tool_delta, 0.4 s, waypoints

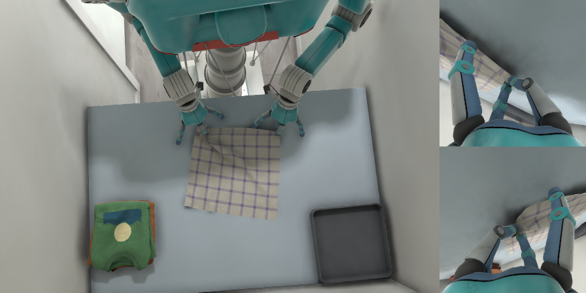R -57 1106 201, 24 89 -40, 47 -46 -75, 0, tips 0 5 120, 75 0 122, 0 10 127, -84 0 118. L 185 1105 198, -8 88 -47, 16 48 86, 0, tips 0 -2 121, 75 0 122, 0 -7 128, -75 0 122. Base. Camera 1932, 0 99 13, 100 0 0

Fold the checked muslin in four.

R510485492501507488500t500528472i500500500m500452443r499500499 L500500500t500471471i500500500m500554440r500500500
